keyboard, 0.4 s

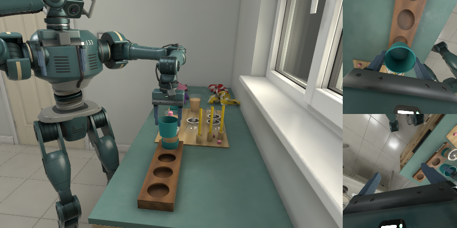R -339 139 746, 0 100 0, 76 0 65, 110. L -7 339 799, 0 100 0, -99 -1 12, 73. Base. Camera 530, 1 36 93, 100 -1 0

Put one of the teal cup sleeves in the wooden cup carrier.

L> a1 f14 w2 x15
